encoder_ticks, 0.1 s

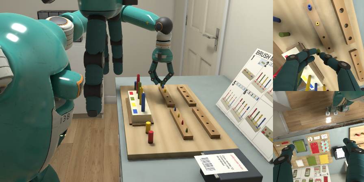R joints 130 104 -72 114 125 -115 -44, 321 -354 373, 0 0 -100, 0 100 0, 126, tips 0 -75 146, 12 74 147, -12 74 147. L joints 94 91 -79 109 -81 80 17, 448 357 122, 1 0 -100, 93 -38 1, 9, tips 0 11 145, 12 -12 145, -12 -17 146. Torso joints 449. Base. Camera 378 -688 493, -3 93 -37, 100 4 1
3523,3229,1223,3342,3471,740,1553,126,0,-75,146,12,74,147,-12,74,147,3116,3079,1152,3288,1130,2959,2240,9,0,11,145,12,-12,145,-12,-17,146,449,0,0,2048

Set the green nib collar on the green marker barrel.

3518,3229,1220,3343,3469,744,1551,126,0,-75,146,12,74,147,-12,74,147,3141,3103,1170,3355,1154,2989,2291,5,0,9,144,12,-9,144,-12,-18,146,450,0,0,2048
